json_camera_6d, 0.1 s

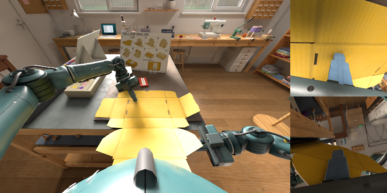R 127 175 331, -95 22 20, 0 67 -74, 0. L -59 15 557, 38 84 38, 92 -32 -22, 0. Base. Head 0 42. Camera 408, 0 -75 -67
{"right": {"position": [0.127, 0.175, 0.331], "rotation": [0.301, 0.704, 0.644, 0.000, 0.675, -0.738], "gripper": 0.000}, "left": {"position": [-0.059, 0.015, 0.557], "rotation": [0.064, -0.440, 0.896, 0.922, -0.318, -0.222], "gripper": 0.000}, "base": [0.000, 0.000, 0.000], "head": [0.001, 0.732]}

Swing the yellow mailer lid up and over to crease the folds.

{"right": {"position": [0.125, 0.125, 0.328], "rotation": [0.203, 0.723, 0.661, -0.002, 0.675, -0.738], "gripper": 0.000}, "left": {"position": [-0.059, 0.025, 0.566], "rotation": [0.059, -0.435, 0.898, 0.925, -0.314, -0.213], "gripper": 0.000}, "base": [0.000, 0.000, 0.000], "head": [0.001, 0.731]}
